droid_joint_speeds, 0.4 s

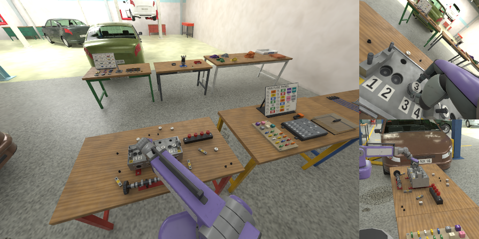R joints -29 82 29 -22 -51 39, 601 263 143, 0 0 -100, 100 0 0, 7, tips 15 26 121, 15 65 123, 7 32 71, -8 29 64, -17 31 56. Torso joints 697. Base. Camera 37 152 905, 72 -18 -66, -25 -97 0

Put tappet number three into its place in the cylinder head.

[0.00, -0.04, 0.004, -0.01, 0.04, 0.02, 1.00, 0.000, 0.000, 0.000, 0.000, 0.000, 0.000, 0.000, 0.000, 0.000, 0.000, 0.000, 0.000, 0.000, 0.000, 0.000, 0.000, 0.000, 0.000, 0.000]
